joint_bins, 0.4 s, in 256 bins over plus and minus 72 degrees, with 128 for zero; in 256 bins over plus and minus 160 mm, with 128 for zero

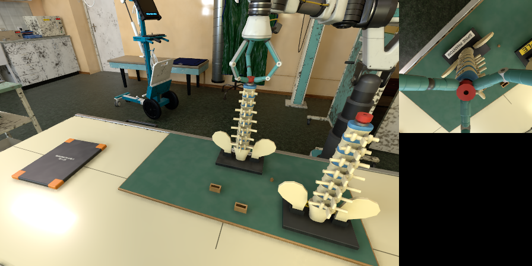R joints 108 60 -104 52 -84 95 152, 601 -546 1047, 0 0 -100, 95 32 0, 20, tips 0 -16 166, 15 9 166, -14 8 166. Torso joints 368. Base. Camera 1246 -485 1253, -80 -30 -52, -34 94 -1

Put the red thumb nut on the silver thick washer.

128 128 128 128 128 128 135 8 128 128 128 128 127 129 128 128 128 128 128 128 128
